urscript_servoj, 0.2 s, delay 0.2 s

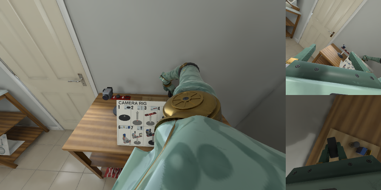R joints 66 87 -109 51 -112 64 79, 160 -831 118, -29 -41 -87, -85 52 4, 23. L joints -25 44 25 137 -86 43 -34, 369 249 344, 68 -73 -7, -64 -64 42, 110. Torso joints 458. Base. Head -63 38. Camera 70 -77 648, 36 -70 -62, -89 -46 0
servoj([1.1487, 1.5217, -1.9097, 0.8892, -1.9569, 1.1221, 1.3726]) # right
rq_move(201) # right
servoj([-0.4363, 0.7627, 0.4299, 2.3840, -1.5001, 0.7583, -0.5907]) # left
rq_move(0) # left
set_torso([0.458])
set_base([0.000, 0.000, 0.0000])
set_head([-1.0972, 0.6677])

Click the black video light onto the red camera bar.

servoj([1.2974, 1.6868, -1.6922, 1.1554, -2.1226, 1.3875, 0.8455]) # right
rq_move(255) # right
servoj([-0.4351, 0.7643, 0.4286, 2.3833, -1.5014, 0.7578, -0.5885]) # left
set_base([0.000, 0.000, 0.0001])
set_head([-1.0953, 0.6677])
